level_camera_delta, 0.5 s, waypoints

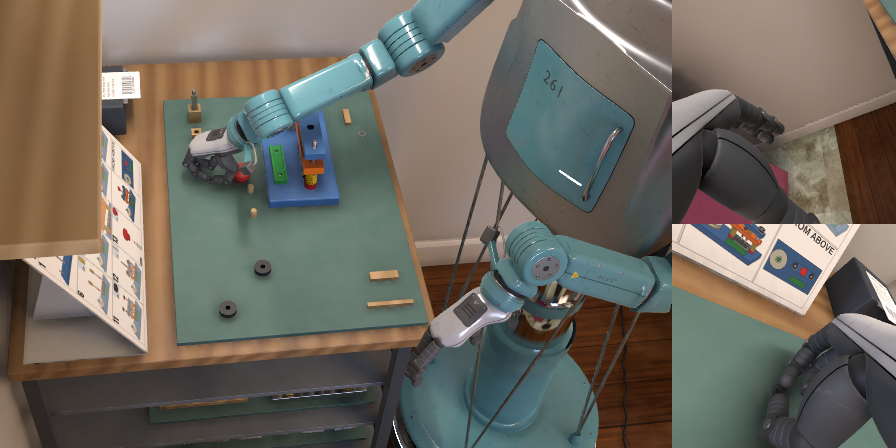R -127 1314 1217, 0 100 0, -94 0 35, 3, tips 18 33 106, 19 59 108, 6 43 69. L 257 1184 770, 0 100 0, 84 0 55, 96, tips 15 12 123, 21 -106 124, 4 -106 125. Base. Camera 2105, 6 76 65, 100 -8 0

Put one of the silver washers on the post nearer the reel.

R505430503500497500497t501503499i500497498m500500497 L500500500 B500500500
